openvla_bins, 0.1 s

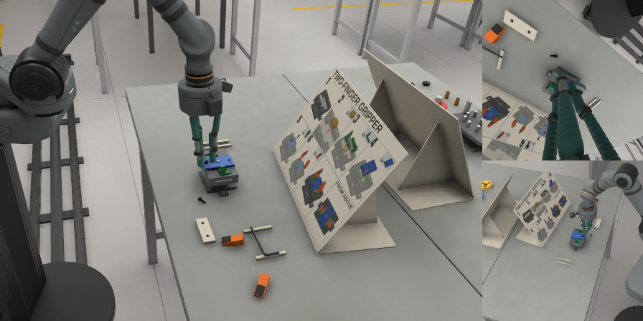R -90 -7 1181, 1 85 52, -100 4 -3, 23. Base. Camera 777, 6 -82 -57

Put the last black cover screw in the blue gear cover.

128 131 124 124 100 108 45 128 128 128
